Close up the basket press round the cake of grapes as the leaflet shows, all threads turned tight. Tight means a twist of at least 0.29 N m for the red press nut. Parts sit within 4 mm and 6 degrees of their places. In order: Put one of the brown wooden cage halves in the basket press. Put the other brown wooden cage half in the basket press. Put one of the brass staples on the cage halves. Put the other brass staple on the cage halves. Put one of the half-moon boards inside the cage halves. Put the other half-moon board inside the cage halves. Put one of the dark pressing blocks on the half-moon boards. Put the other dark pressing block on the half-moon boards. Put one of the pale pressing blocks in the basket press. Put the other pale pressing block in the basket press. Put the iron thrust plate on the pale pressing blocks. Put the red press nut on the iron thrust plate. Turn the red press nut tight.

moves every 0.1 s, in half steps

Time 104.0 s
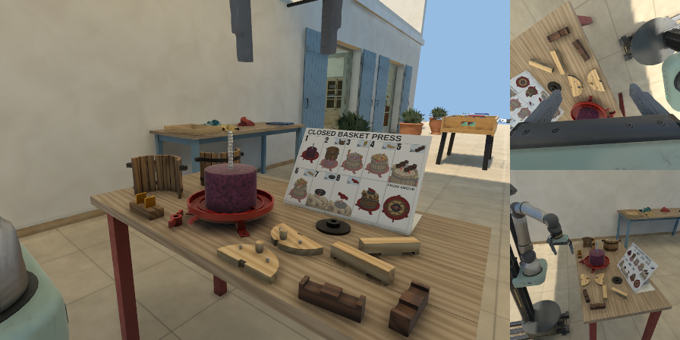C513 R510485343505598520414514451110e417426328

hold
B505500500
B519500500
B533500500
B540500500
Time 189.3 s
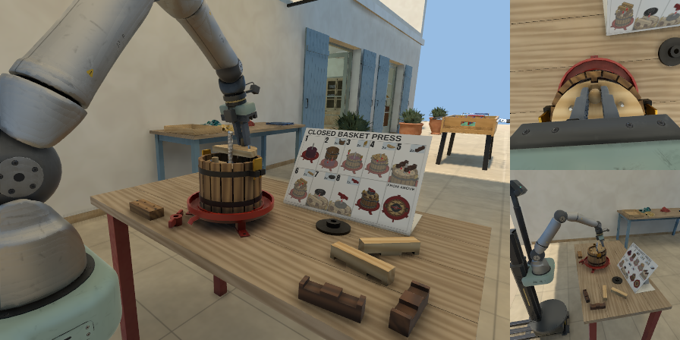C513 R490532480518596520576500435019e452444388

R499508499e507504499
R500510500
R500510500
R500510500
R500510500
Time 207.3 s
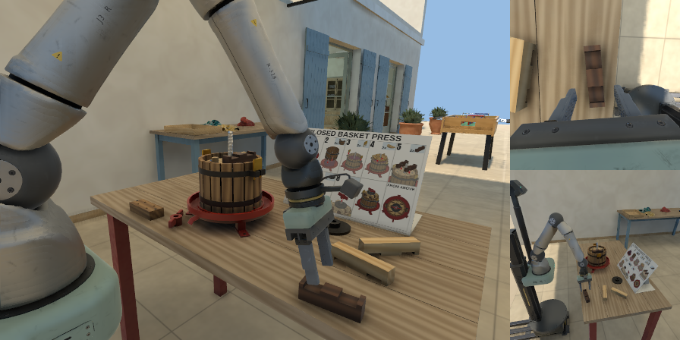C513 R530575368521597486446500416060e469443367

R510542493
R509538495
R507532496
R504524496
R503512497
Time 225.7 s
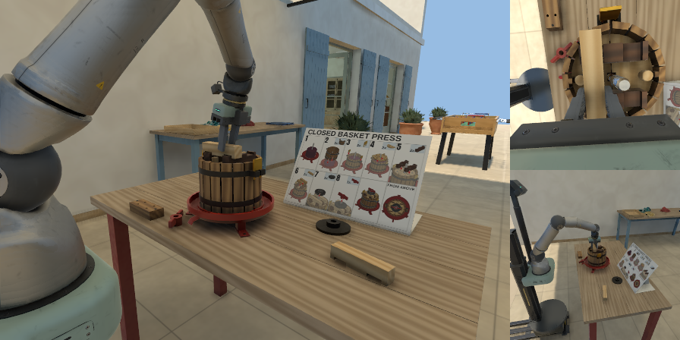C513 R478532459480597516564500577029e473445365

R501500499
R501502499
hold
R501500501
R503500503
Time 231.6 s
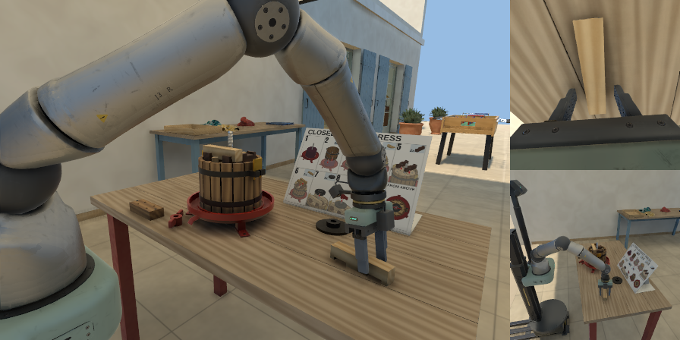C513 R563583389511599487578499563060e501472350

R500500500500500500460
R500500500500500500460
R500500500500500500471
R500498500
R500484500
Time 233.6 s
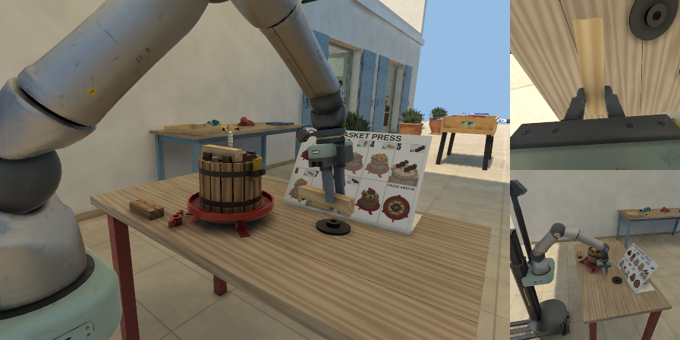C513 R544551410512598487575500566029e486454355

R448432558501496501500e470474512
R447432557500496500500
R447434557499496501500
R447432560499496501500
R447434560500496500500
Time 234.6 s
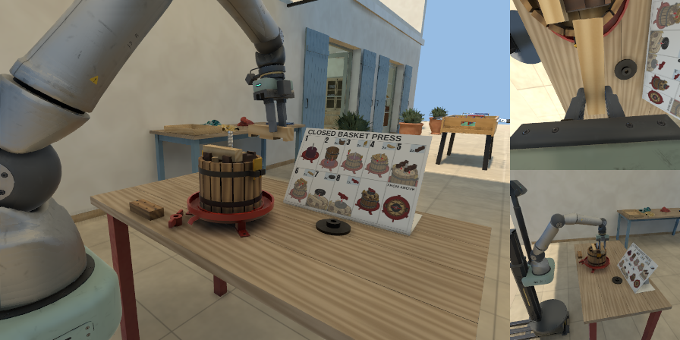C513 R513516445512599488569500572029e470444369

R438458571500494500500e491508539
R434468572500494500500
R434484572500496500500
R434500575500496500500
R446522563500496500500
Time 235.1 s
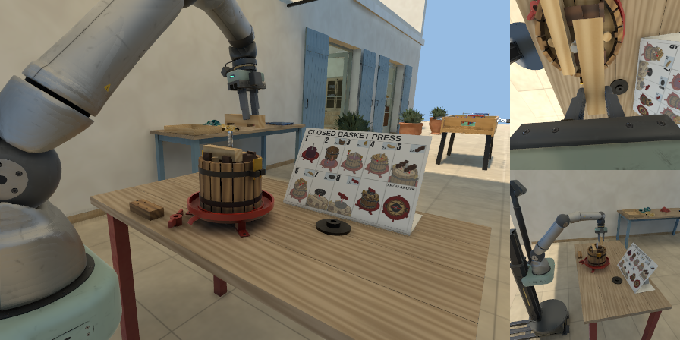C513 R495511465513598488565500576029e466448382

R460542544500496500500
R478558524
R491566508
R500556500501500501500
R500540500
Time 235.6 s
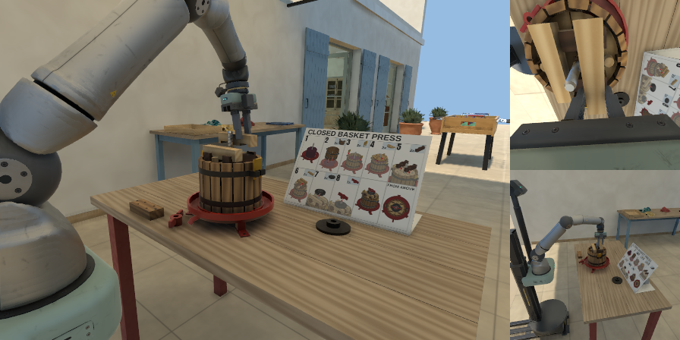C513 R490526469513599489564500577029e467452388

R500520500
R500506500
hold
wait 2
R499502499
R497508500
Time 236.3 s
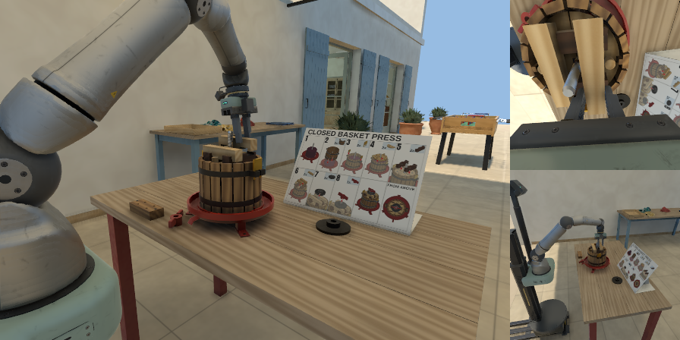C513 R490529469513599489564500577029e468453388

R499510499
R499510499
R500508500
R501508501e507506499
R500508500e507504499
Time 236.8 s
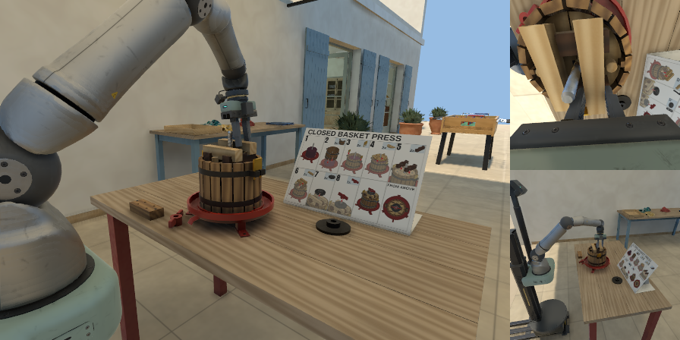C513 R490531469513599489564500577029e469454388

R500508500e504502499
R500504500
R501502499
R500502500
R500502503
R499502501
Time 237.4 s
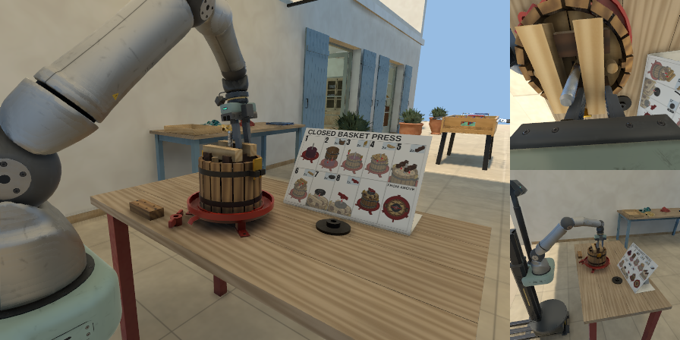C513 R490532469513599489564500577029e469454389

hold
R497504500
R499504499
R499508499
R499510499
R500514500
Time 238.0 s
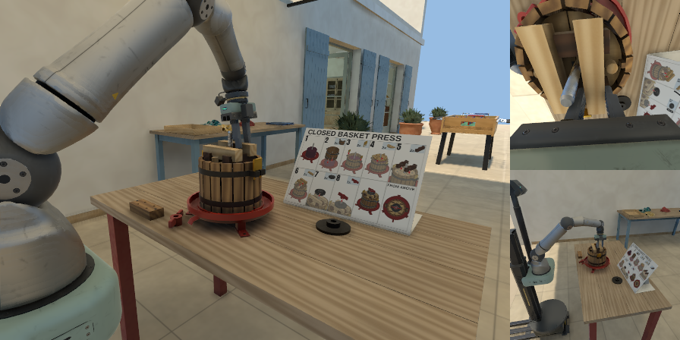C513 R490532469513598489564500577029e469454389

R499500499
hold
hold
R500500500
hold
hold
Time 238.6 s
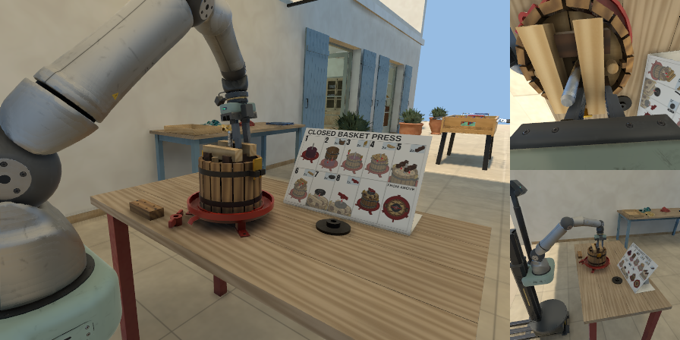C513 R490532469513599489564500577029e469454388

R500492500
R500484500503498500500
R500480500
R500484500
R499492501
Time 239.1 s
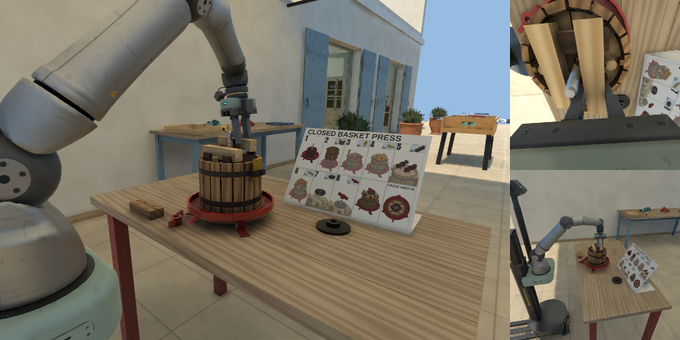C513 R490529469513599490564499577029e468452387

hold
hold
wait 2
R501504501500502500500
R501508501
R500510500
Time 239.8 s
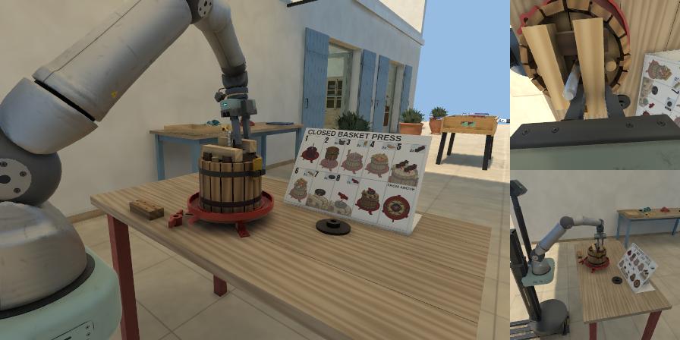C513 R490530469513599490564499576029e468453388

R499508499
R500508500
R500512500
R500500500500500500500
hold
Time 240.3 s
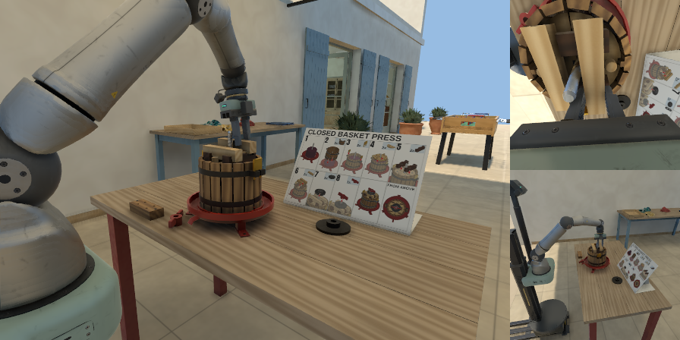C513 R490530469514599490564499577029e468453388

hold
hold
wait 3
R501492499500500503500
R501488499499498504500
R500490500
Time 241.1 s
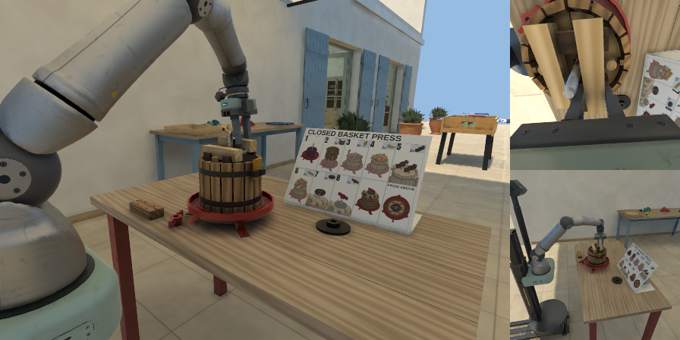C513 R490529469512599489564500577029e469453388

R499496501500500500500
hold
hold
R500502500
R500504500
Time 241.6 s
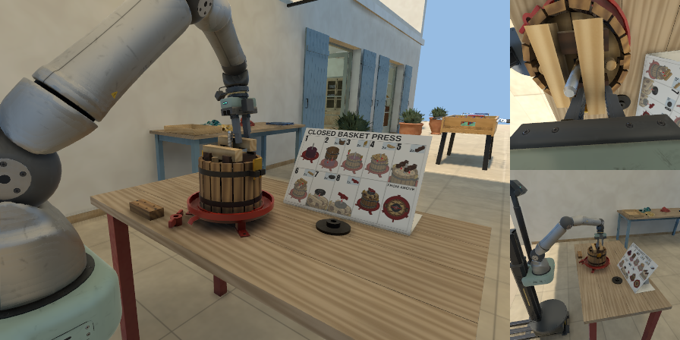C513 R490529469512599489564500577029e468453388

R500508500
R500510500
R500508500
R499508501
R500508500
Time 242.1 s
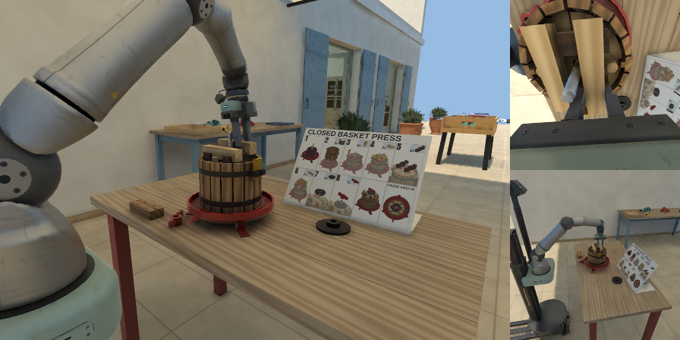C513 R490531469512599489564501577029e469453388

R500508500
R500508500
R501506499
R503504500
hold
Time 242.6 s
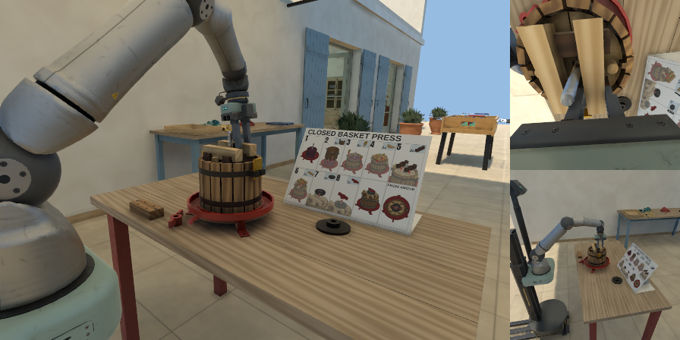C513 R490532469512599489564501577029e469454389

R501504504
R500506503
R497506503
R500500500500500500500
hold
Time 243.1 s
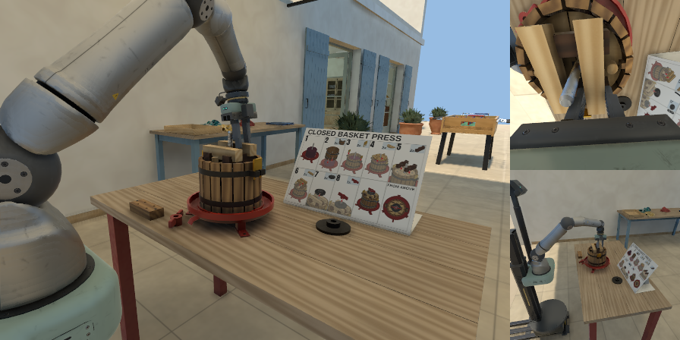C513 R490532469513599488564501577029e469454389

hold
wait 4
R500498500
R503498500
R503500500
R500504500
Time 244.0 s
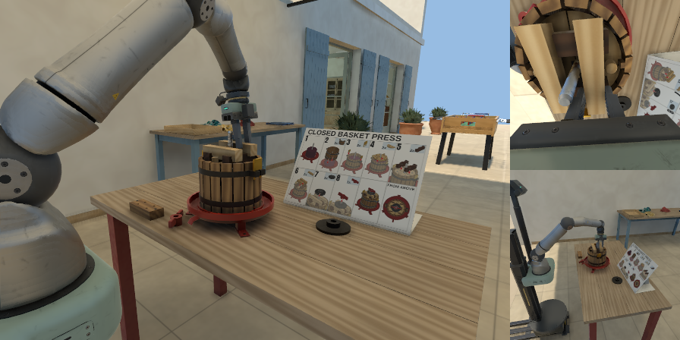C513 R490532469512599489564501577029e469454389

R500506500
R500506500
R500506500
R500506500
R500506500
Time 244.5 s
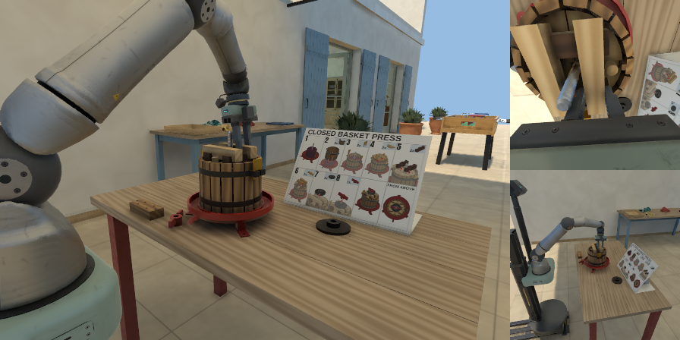C513 R490534469512599489564501577029e469455389

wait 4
R499502499500500500510
R499502499500500500509
hold
R500502500
hold
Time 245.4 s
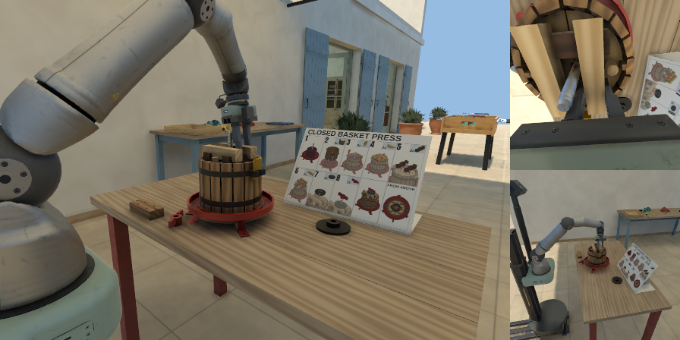C513 R490534469513599489564500577029e469454389

hold
hold
hold
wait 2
R500476500500500500532
R500448500
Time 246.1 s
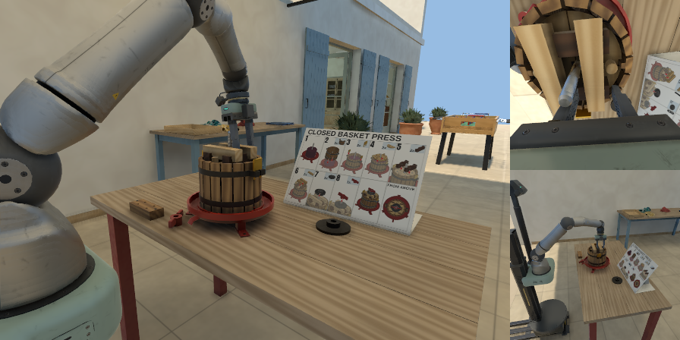C513 R490531469512599489564501577067e469454389

R506430497500504500500
R514428495503510500500
R533452488509522497500
R553482480513536493500
R568512473519548493500
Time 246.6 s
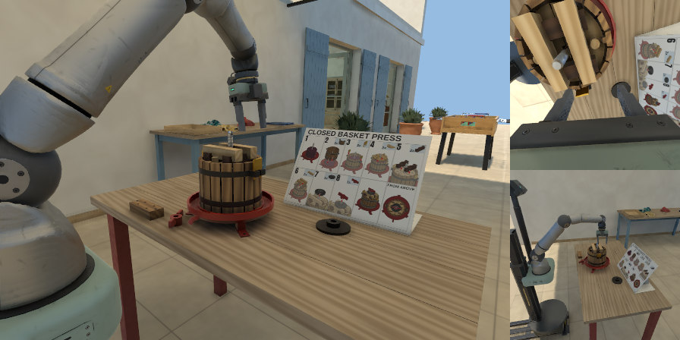C513 R499519466513599494579493561070e467449384

R576528469521554493500
R577540470521554496500
R574548473520552498500e526504472
R573560472521550499500
R570570472521548499500
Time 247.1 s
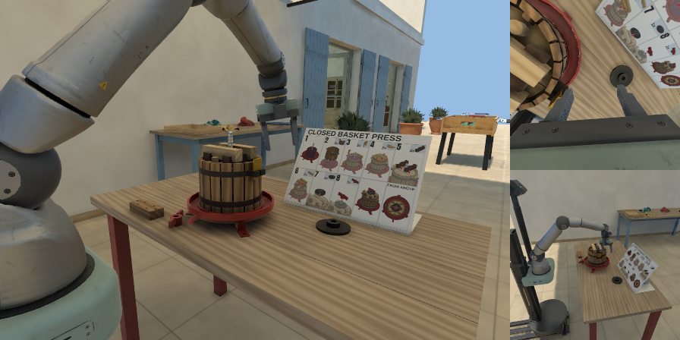C513 R520533458516598507598483512070e473449376

R566574473520546500500
R566574473521546502500
R567574474521546502500
R567574474520546503500
R564572474521544505500
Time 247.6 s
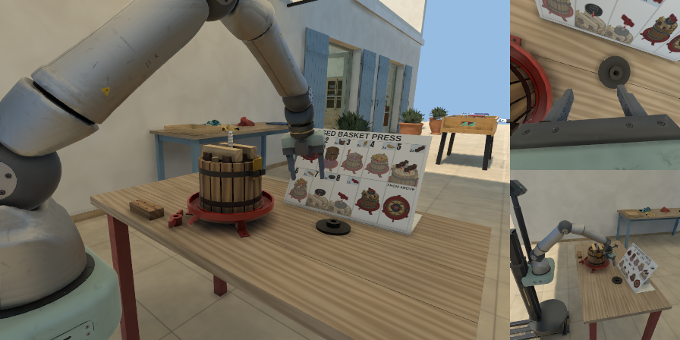C513 R537552451519597516594487469070e481455374

R563570473520542506500
R556562477517538506500
R546552484515532505500
R534538486513524504500
R524528491508516503500
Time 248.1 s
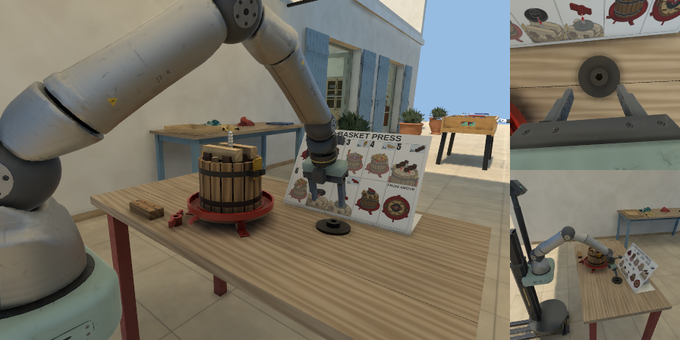C513 R551567445521595525579499438070e489463372

R513514496504508501500
hold
R499500499
hold
R501502501
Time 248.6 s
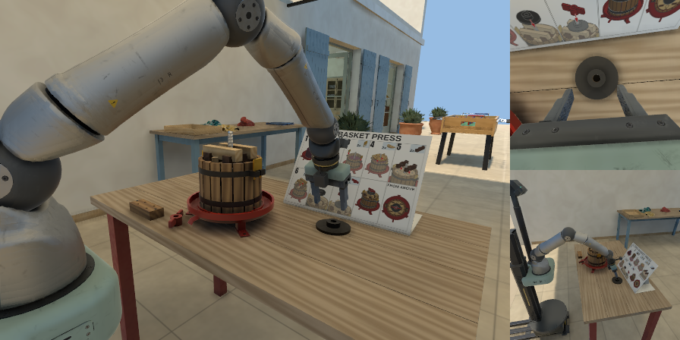C513 R553569445521594526576501435070e491465372

R504516504
R508534509500500497500
R511544512
R511544512
R511542509
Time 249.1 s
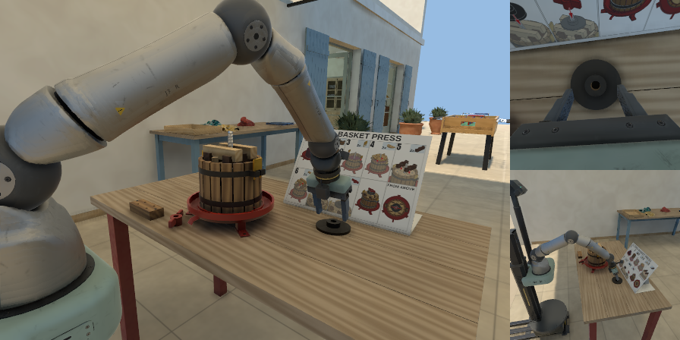C513 R556579447522594526576500435070e493471376

R508536511
R505530509
R506522506
R503512503
hold
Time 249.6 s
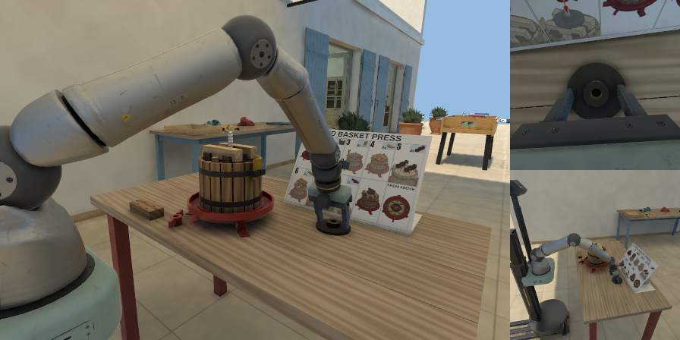C513 R557586449522594526576500435070e496477379

hold
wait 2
R501500499500500500460
R500500500500500500460
R500500500500500500460
R499500501500500500490
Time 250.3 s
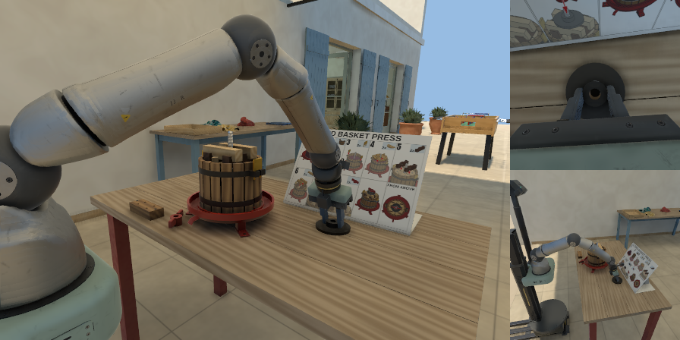C513 R557586449522594526576500435037e496477379

R500492500500500500490
R500476500500500500490
R500460500
R500456500
R500464500
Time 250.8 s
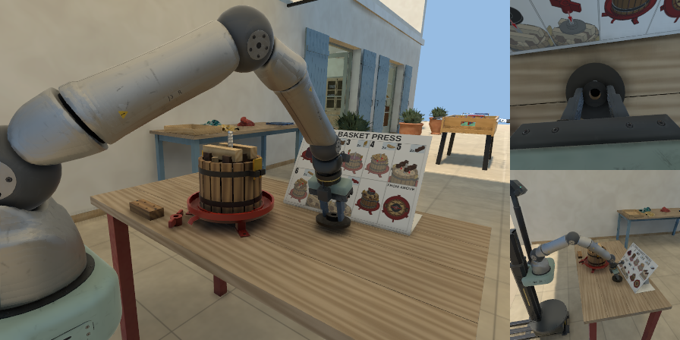C513 R557579449522594526576500435037e494473378

hold
hold
hold
hold
R486478503500498500500e495486491
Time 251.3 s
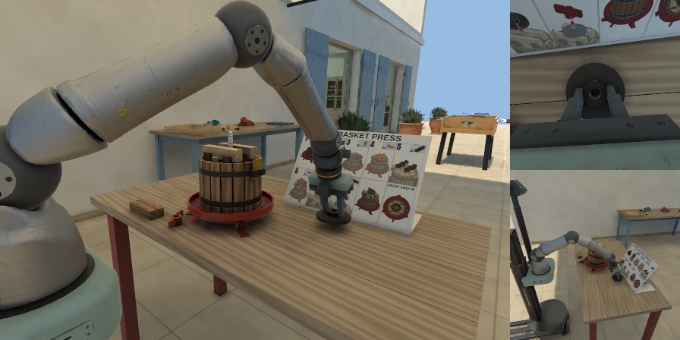C513 R557577449522594526576500435037e494472377

R470458507500494500500
R455438510501492499500
R445426515500490500500
R437418516500490500500
R437418516500490500500
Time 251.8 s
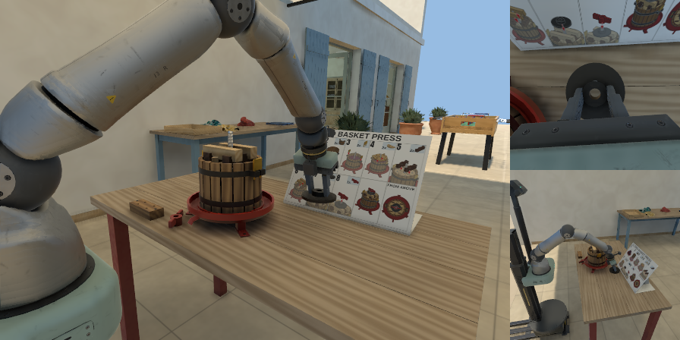C513 R544561452520594528581500442037e485459373

R437418516500490500500
R437418516500488500500
R436418517500488500500
R436418517500490500500
R437418516500490500500
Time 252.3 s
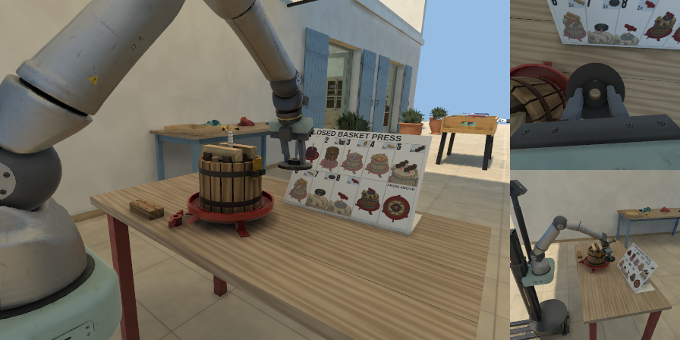C513 R526539457517594529587500450037e472446369

R437420516500488500500
R433424517501488501500e462470481
R428428517500488500500e462472484
R423436518500488500500
R416444522501486499500
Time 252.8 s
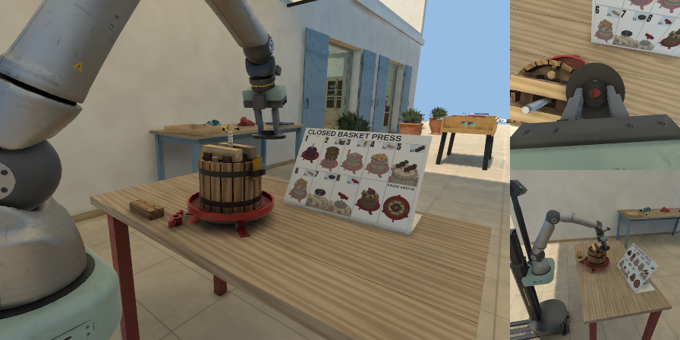C513 R507519462514594531592500461037e461438365

R413456522501484499500
R409466521500484500500
R418484521501486501500
R430498517501488501500
R450510512500492500500
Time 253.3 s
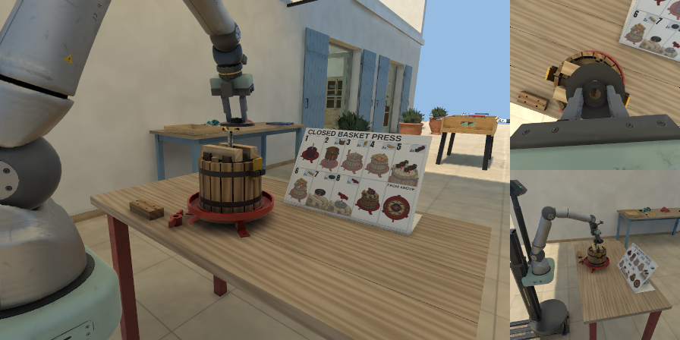C513 R485512467510594533596500473037e451433365

R469514508500494500500
R486510503
hold
hold
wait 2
R501500501
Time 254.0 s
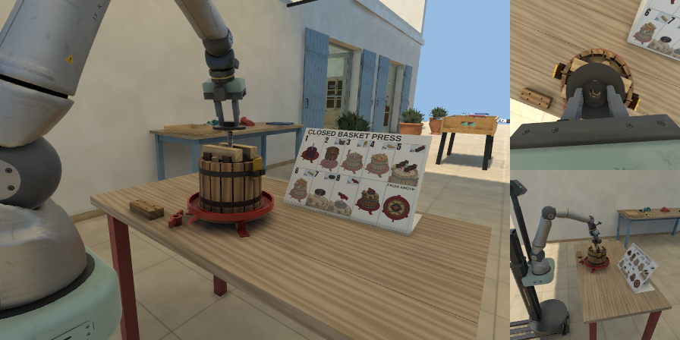C513 R480515468508594534597500476037e451433365

R503502503
R501506501
R500506500
R499508499
R499508499
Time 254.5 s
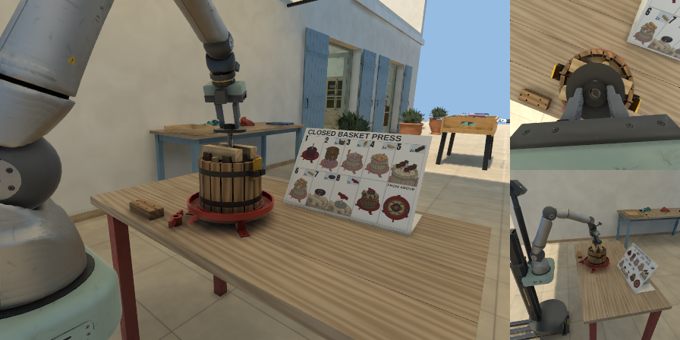C513 R480517469508594534597500476037e452434366

R500508500
R500508500
R500508500
R500506500
R499506499
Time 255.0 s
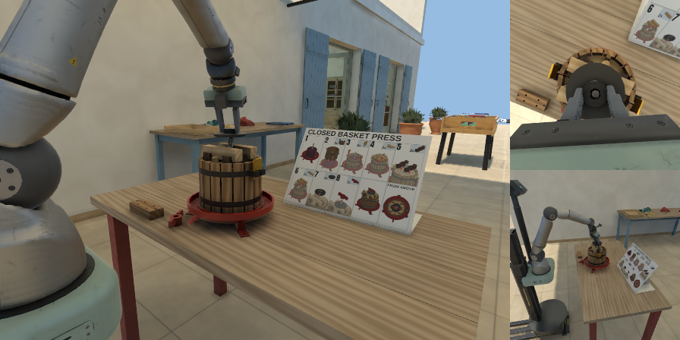C513 R480520469508594534597500476037e452435367

R499508499
R500508500
R500508500
R500508500
R499508499
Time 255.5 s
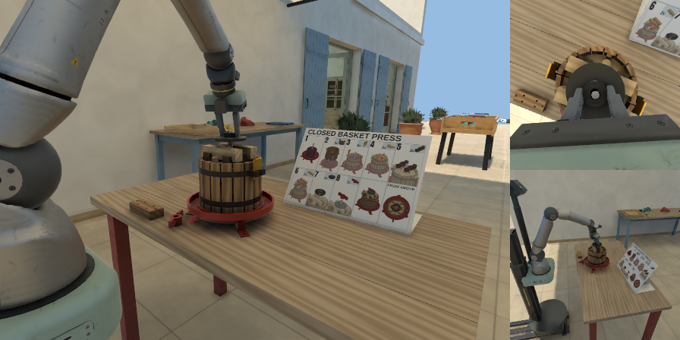C513 R480523469508594534597500476037e453435368

R499508499
R500508500
R500508500
R500508500
R499506499
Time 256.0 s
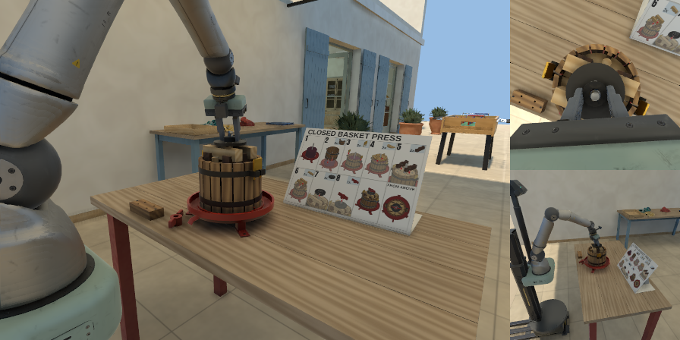C513 R480527469508594534597500476037e454436369

R499506499
hold
hold
hold
R500498500500500500513
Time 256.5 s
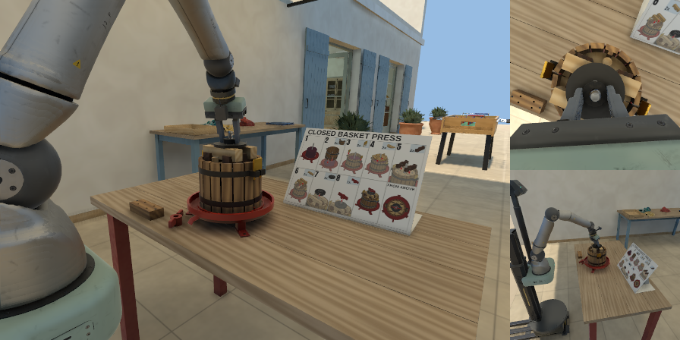C513 R480528469508594534597500476037e454436369

hold
hold
hold
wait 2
R500478500500500500505
R499460496500502500500
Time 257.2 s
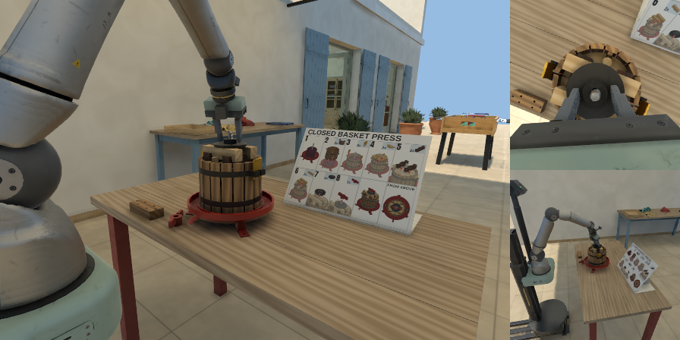C513 R480526469508594534597500476055e454435368

R489462480499504501500
R477478464496506501500
R457502444496510501500
R439524431496512501500
R428540434494514503500
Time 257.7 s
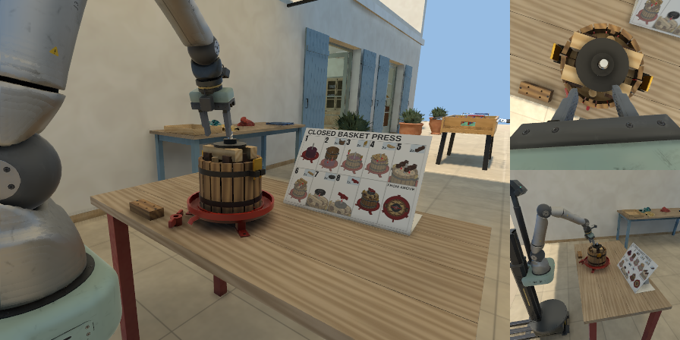C513 R471523457510595530595500469055e441429360

R423552449494514503500
R423564466494514503500
R427574479494512503500
R437584492496510501500e522512537
R448592500499508501500
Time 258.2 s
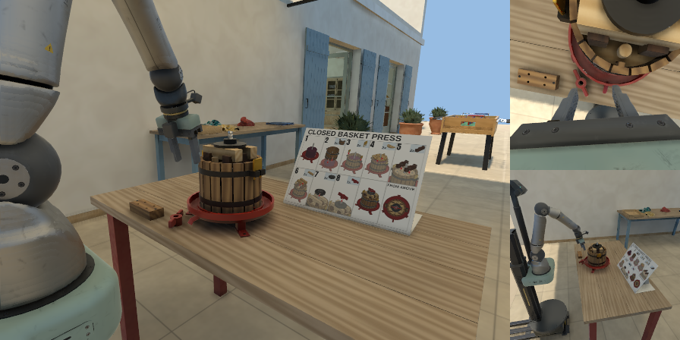C513 R450542448512596525590500457055e437429363

R455594505499506501500
R456590506499506501500
R463580508499506501500
R472564508
R482548504500502500500
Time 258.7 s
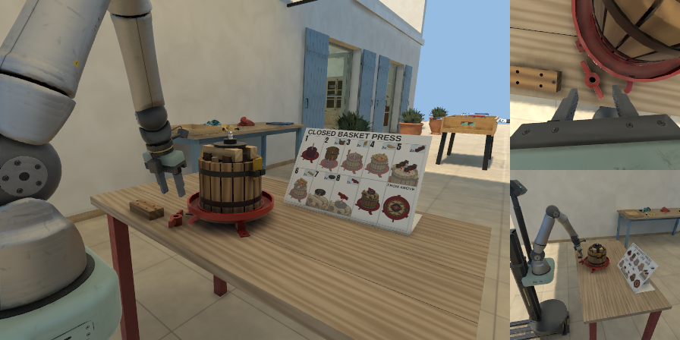C513 R440565450512597523588500453055e439436382

R490534501500502500500
R496518501
R500506500
hold
hold
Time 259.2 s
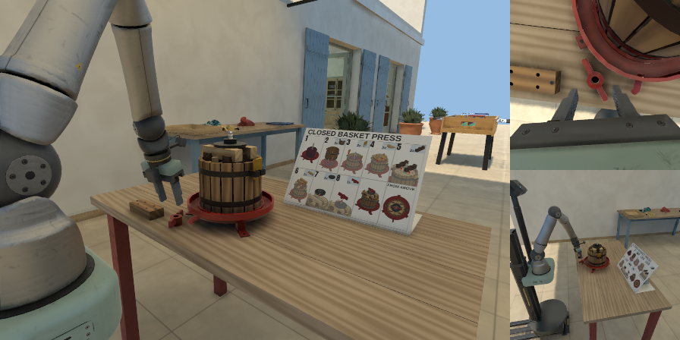C513 R438570450512597523588500452055e438438387

R501518504
R504536507499498499500
R504544510
R505544509500498500500
R505544509
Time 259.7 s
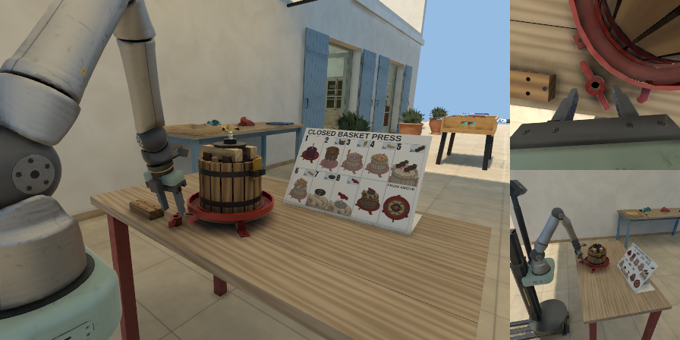C513 R439578452512597522588500453055e436443395

R503540509
R501532507
R503522506
R503512503
hold
